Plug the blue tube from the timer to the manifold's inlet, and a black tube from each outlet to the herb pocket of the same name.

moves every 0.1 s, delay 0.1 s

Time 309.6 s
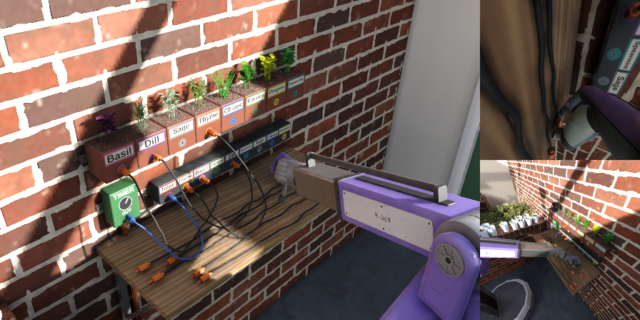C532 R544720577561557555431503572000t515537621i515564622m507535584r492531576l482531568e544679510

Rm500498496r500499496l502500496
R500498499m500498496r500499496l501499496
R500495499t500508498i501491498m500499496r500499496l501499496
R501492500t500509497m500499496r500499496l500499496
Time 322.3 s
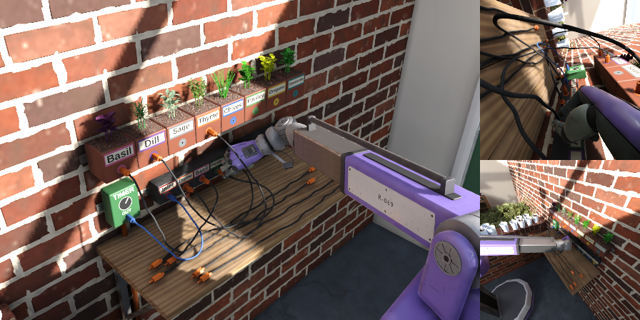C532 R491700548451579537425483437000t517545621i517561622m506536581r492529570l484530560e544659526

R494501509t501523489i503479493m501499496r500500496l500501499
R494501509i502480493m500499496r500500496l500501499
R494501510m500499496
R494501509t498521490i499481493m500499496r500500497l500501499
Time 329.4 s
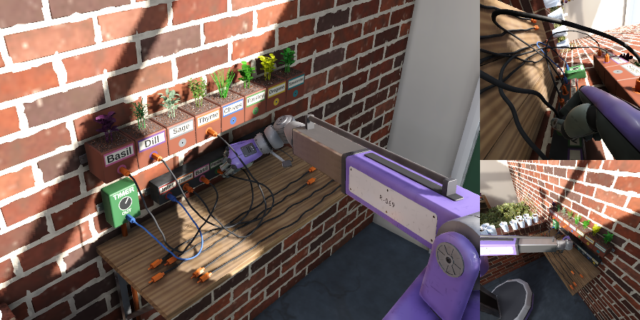C532 R490700549450579536425483436000t520547622i518559622m506536576r492528565l483531556e543659529

R494502509i498480492m500498498
hold
hold
Rt494521489i490485494m500499497
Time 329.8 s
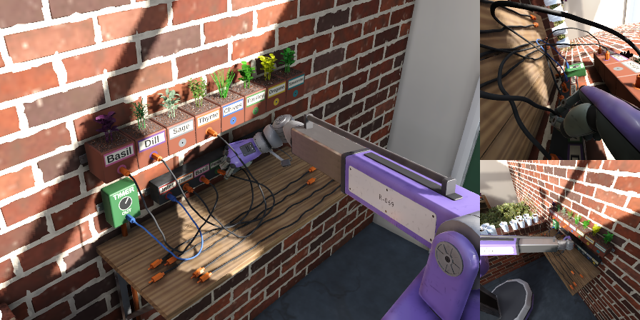C532 R489701551451579537425483436000t525550621i530556621m507534573r492528564l483531556e542659530

Rm500499497
Ri491483494
Ri499480492
hold
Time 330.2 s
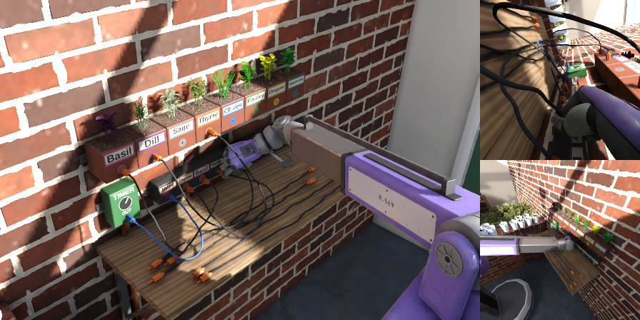C532 R490701550451579537425483436000t522552621i519559622m506534573r492528564l483531556e542660529

R496497505i499480492
R501495495i491484494m501499497
R504492490t495517490i490485494m500499498r499501499
R504493492t494506495i490492497m500499504r499500503l501500503
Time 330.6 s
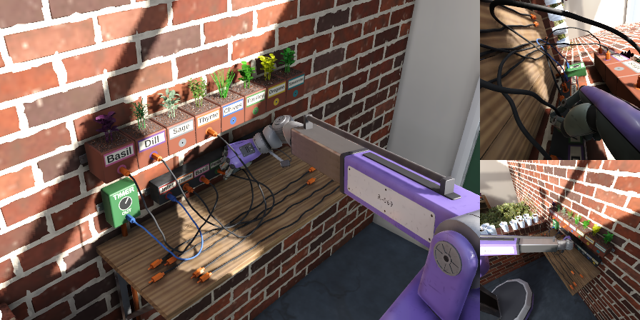C532 R489701550451579537425483437000t522550621i525558622m507534572r492528564l483531556e542659529

Rt494489499i494501500m500501506r499502509l500501508
Rt494481500i495509501m500502509l499502513
Rt494480501i497511502m500502506l499502511
Rt496484500i497511501m500502508r500501503
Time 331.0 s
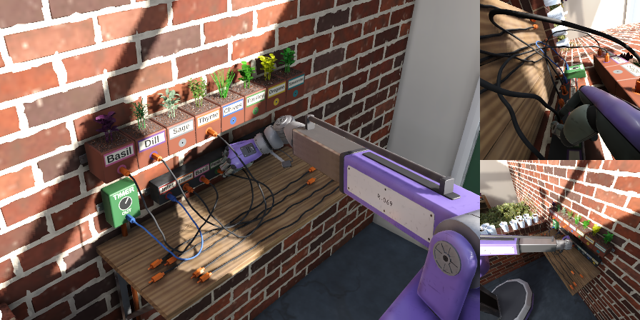C532 R490699548451578537425483437000t517537621i517560622m506535579r491530573l483531565e543658527

Rt499494500i497507500m500502506r500501503
Rt500500501i499501500m500501505r500501503
Rt500502501i500498500l500500502
R501499499m500500501
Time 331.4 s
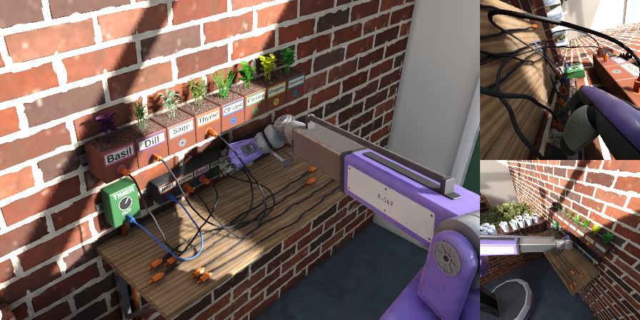C532 R490699548451578537424483437009t515528622i515568623m506536586r491531578l482532569e543658527

Rt500501500l500500501
Ri500499500
R501499498
R503499496
R504498494
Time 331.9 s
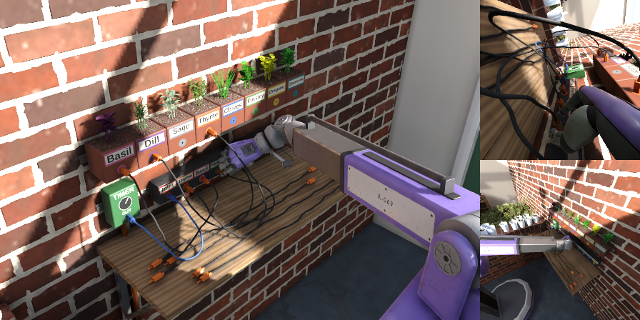C532 R490699548451578537424483437007t515529622i515566623m506536586r491532578l482532570e544658527

R504498496
hold
hold
hold
R500501500
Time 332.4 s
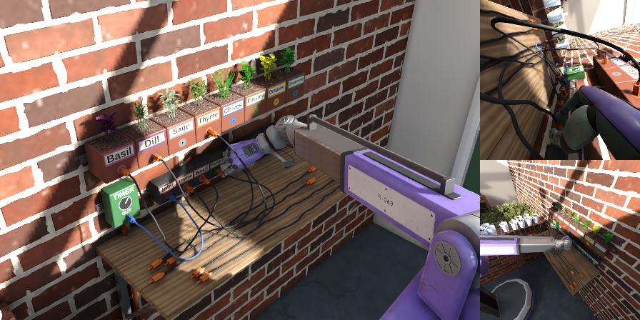C532 R491699547451578538424483437007t515529622i515566623m506536586r491532578l482532570e545658525

R500502501t500502500i500498500
Rt500506499i501495499
R501500500
Rt500505500
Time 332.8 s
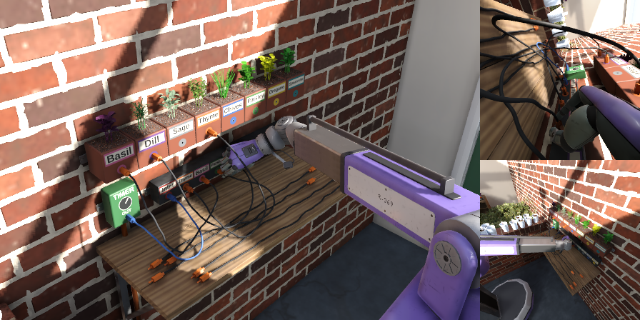C532 R491700547451578537425483437002t515532622i516563622m506536586r491532578l482532570e544658526

Rt500504500i499502500
Ri499504501
Rt500504500
Rt500504500
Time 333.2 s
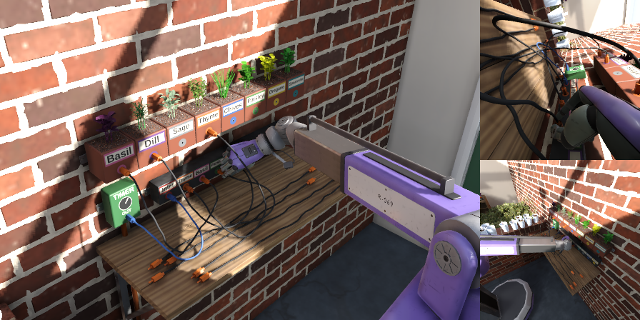C532 R491700547451578538424483437000t515537622i515564622m506536587r491532578l482532570e544658526

Rt500504500i500498500
Rt500504500i501496499
Rt500504500i501495499
Rt500505500i500498500
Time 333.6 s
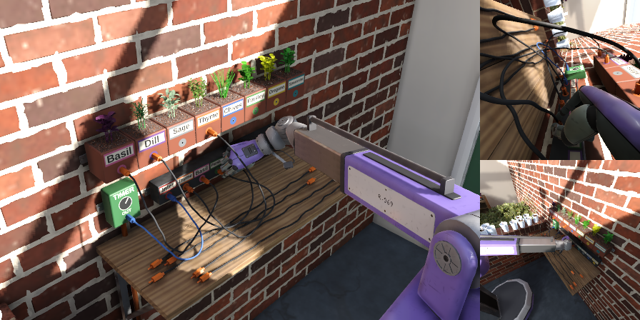C532 R491700547451578537424483437000t515540622i516562622m506537587r491532578l482532570e544658526

Ri500503501
hold
Ri500499500
Ri500496499
Ri500495499
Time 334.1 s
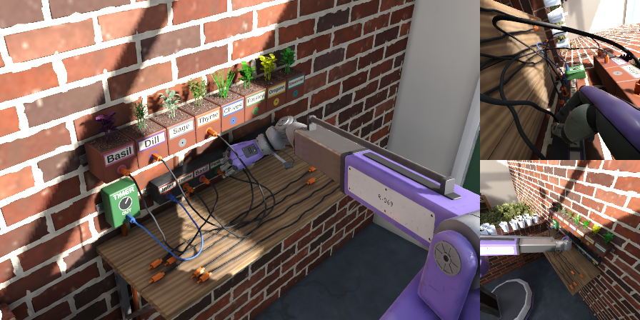C532 R491700547451578538424483437000t515540623i516563622m506537587r491532578l482532570e544658526

hold
Rt500504498i499506501
Rt500512495i500498500m500498498r500499498l501500499
Rt501516493i501493498m500498496r500499496l502499496
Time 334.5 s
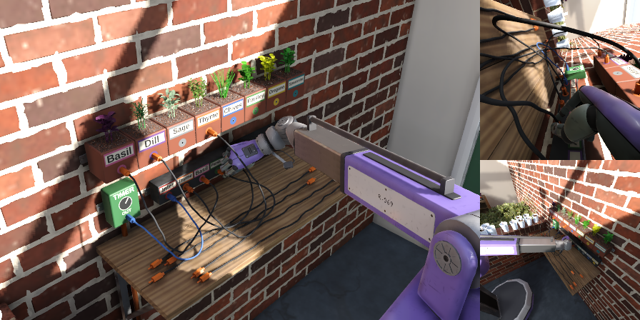C532 R491700547451578537424483437000t515540623i516561622m506537587r491532578l482532570e544658526

Rt501516493i502490498m500498496
Rt501517493i502489497m500498496r500499496l502499496
R500500501m500498496r500499496l502499496
R499500501i502488497m500498496r500499496l501499496
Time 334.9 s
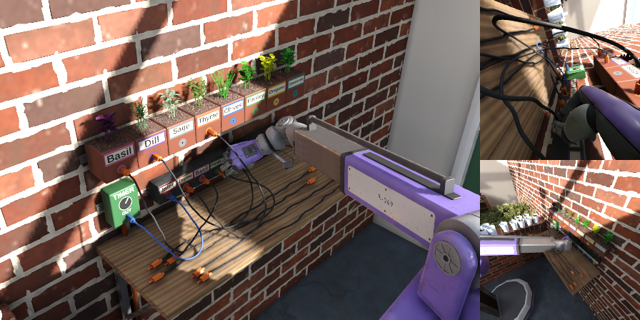C532 R491700547451578538424483437000t516544622i516561622m506537585r492530575l483531566e544658526

R499500501t501517493m501498496r500499496l501499496
Rt501519492i502485496m501498496r500499496l501500497
R499500501t501522490i502482494m501498496r500499496l501500497
R499501501t501524488i502480493m500499496r500499496
R497501503t501524488i502479493r500499496l500500498
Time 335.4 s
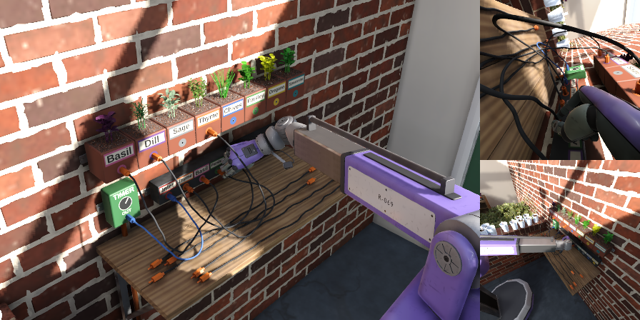C532 R491700548451579537425483437000t517544622i517561622m506537582r492529570l484530561e544659526

R496501505i503479493m500499496r500499496l500501499
R495500507m500499496r500500496l500501499
R495500509
R494501510m500499496r500500497l500501499
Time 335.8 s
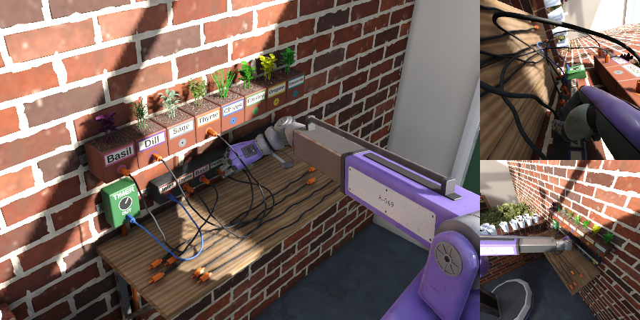C532 R490700548451579537425483436000t517546622i516562622m506537581r492528567l484530558e544659527

R493502511m501499496r500500497
R493502511
R492502512m500499496r500501498
hold
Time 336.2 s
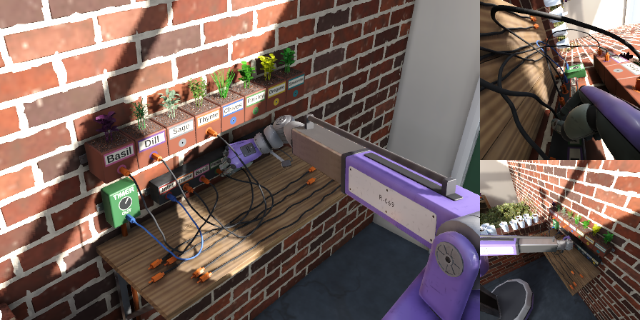C532 R489700549450579537425483436000t519546622i516563622m507536576r492528564l483531556e543659529

hold
Rm500498498
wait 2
R494502510m501499497
hold
R494501511
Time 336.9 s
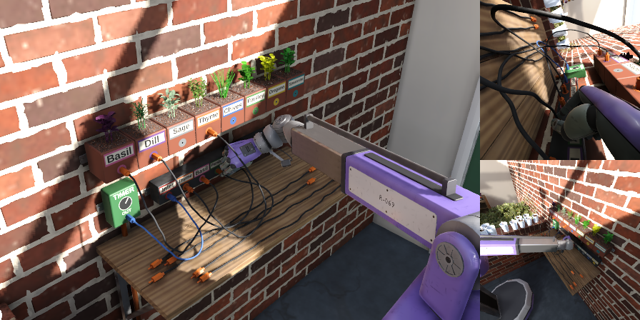C532 R489700550450579536426483435000t519546622i516563622m507534573r492529564l483531556e542659530

R495501510
R497500505
R499498499
R500497497
R501497496
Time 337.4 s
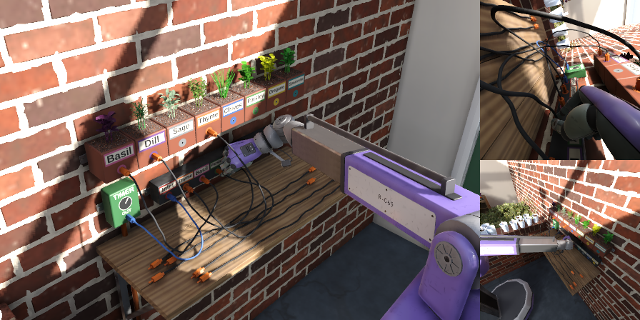C532 R490700549451579537425483436000t519546622i516563622m507534572r492529564l483531556e543659529

Rt499514493i503484496m500499501r499500502l500500502
Rt497497498i501495499m500500505r499501506l500500506
Rt497485500i500502500m499502512r499502512l500500509
Rt496484500i499504501m500501508l499501512
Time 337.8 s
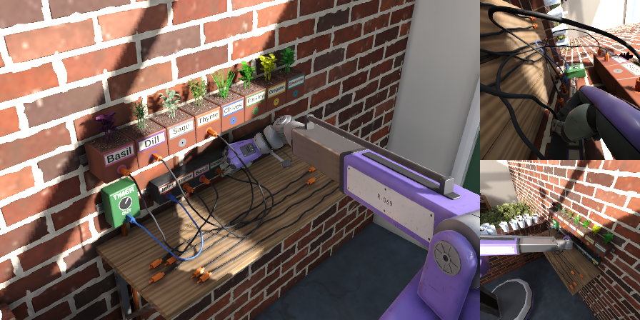C532 R489700549451579537425483437000t518543622i516561622m507533574r492529568l483531559e543658527

Rt497485500i499506501m500501505r500501507
R501498499t499494500i500503500m500502505r500501503
R504492498t500499500i500501500r500501502
R508485496l500501502
